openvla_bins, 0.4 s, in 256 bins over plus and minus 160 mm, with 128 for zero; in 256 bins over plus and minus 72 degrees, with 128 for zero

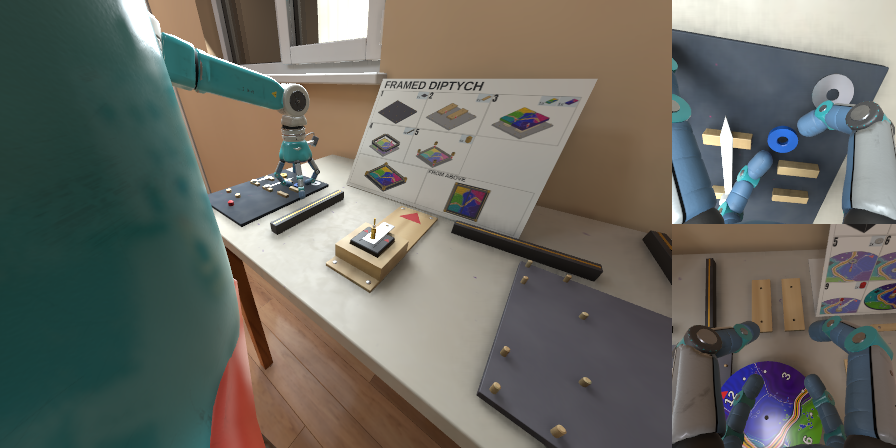R 537 26 -19, 49 33 80, 15 87 -46, 57, tips 0 -35 123, 36 0 123, 0 36 123, -36 0 123. L -107 -110 640, 0 84 54, 97 -13 20, 33, tips 0 23 111, 96 0 108, 0 -23 111, -96 0 109. Base. Head 57 33. Camera 1116, 0 -84 -55

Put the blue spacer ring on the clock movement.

128 128 128 128 128 128 117 128 128 128 128 128 128 128 128 128 128 128 128 128 130 129 128 128 128 47 128 124 128 128 128 128 128 132 128 128 128 128 128 128 128 128 128
